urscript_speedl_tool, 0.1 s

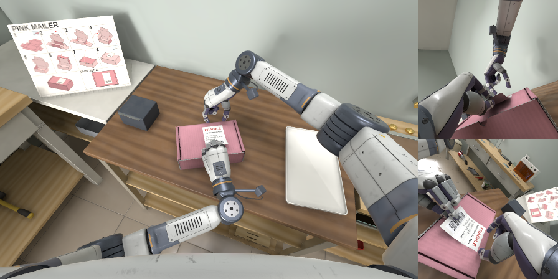R 23 547 481, 0 100 -7, -99 -1 -14, 27, tips 15 17 125, 15 76 126, 6 43 75, -10 40 66, -22 39 59. L 25 558 377, -13 47 88, 18 88 -44, 0, tips 16 -40 124, 17 -52 126, 6 -43 69, -10 -41 61, -21 -40 55. Base. Head 0 55. Camera 656, 0 81 58, 100 0 0

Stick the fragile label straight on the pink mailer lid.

speedl(in_tool([0.005, 0.013, 0.017, 0.00, 0.00, 0.00]), a=5) # right
rq_move(183) # right
set_thumb([0.000, 0.000, 0.000]) # right
set_index([0.000, 0.000, 0.000]) # right
set_middle([0.000, 0.000, 0.000]) # right
set_ring([0.000, 0.000, 0.000]) # right
set_little([0.000, 0.000, 0.000]) # right
speedl(in_tool([-0.005, 0.004, 0.004, 0.00, 0.00, 0.00]), a=5) # left
rq_move(255) # left
set_thumb([0.000, 0.000, 0.000]) # left
set_index([0.000, 0.000, 0.000]) # left
set_middle([0.000, 0.000, 0.000]) # left
set_ring([0.000, 0.000, 0.000]) # left
set_little([0.000, 0.000, 0.000]) # left
set_base([0.000, 0.000, 0.00])
set_head([0.00, 0.00])
